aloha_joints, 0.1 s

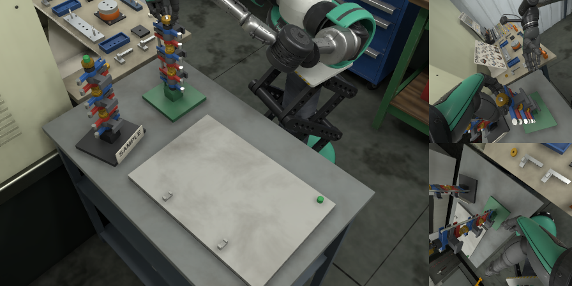R joints 0 76 30 119 122 -81 105, 404 -235 247, -2 99 -17, 40 -15 -90, 96, tips 15 -12 123, 21 106 124, 4 106 125, -13 107 122, -28 104 102. L joints 118 15 -75 73 108 -77 -5, 498 -89 339, 0 1 -100, -35 94 1, 25, tips 16 -27 124, 24 -68 125, 5 -68 125, -10 -42 57, -22 -41 51. Torso joints 230. Base. Camera 918 925 1079, -31 -55 -77, -86 50 -1
[2.067, 0.255, -1.316, 1.275, 1.877, -1.350, -0.090, 0.27, 0.016, -0.027, 0.124, 0.024, -0.068, 0.125, 0.005, -0.068, 0.125, -0.010, -0.042, 0.057, -0.022, -0.041, 0.051, -0.004, 1.335, 0.526, 2.080, 2.124, -1.410, 1.830, 1.00, 0.015, -0.012, 0.123, 0.021, 0.106, 0.124, 0.004, 0.106, 0.125, -0.013, 0.107, 0.122, -0.028, 0.104, 0.102, 0.230, 0.000, 0.000, 0.000]

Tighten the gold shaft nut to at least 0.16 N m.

[2.014, 0.123, -1.231, 0.985, 2.046, -1.539, -0.642, 0.11, 0.017, -0.045, 0.119, 0.022, -0.058, 0.122, 0.006, -0.057, 0.121, -0.011, -0.042, 0.056, -0.022, -0.042, 0.051, -0.003, 1.335, 0.529, 2.080, 2.126, -1.413, 1.830, 1.00, 0.015, -0.012, 0.123, 0.021, 0.106, 0.124, 0.004, 0.106, 0.125, -0.013, 0.107, 0.122, -0.028, 0.104, 0.102, 0.229, 0.000, 0.000, 0.000]
